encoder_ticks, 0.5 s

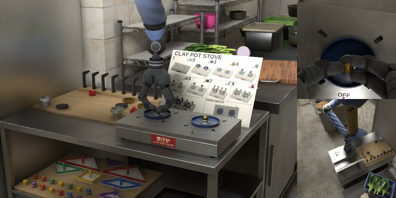R joints 30 95 -67 91 -53 3 -156, 411 -870 870, -1 0 -100, -42 -91 0, 8, tips 0 -17 158, 15 12 159, -15 17 160. Torso joints 863. Base. Camera -1323 -909 1450, 96 4 -29, 4 -100 -2
2387,3129,1286,3089,1442,2085,270,8,0,-17,158,15,12,159,-15,17,160,863,0,0,2048

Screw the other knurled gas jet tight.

2392,3129,1281,3084,1442,2089,883,0,0,-10,155,15,8,157,-15,9,156,863,0,0,2048
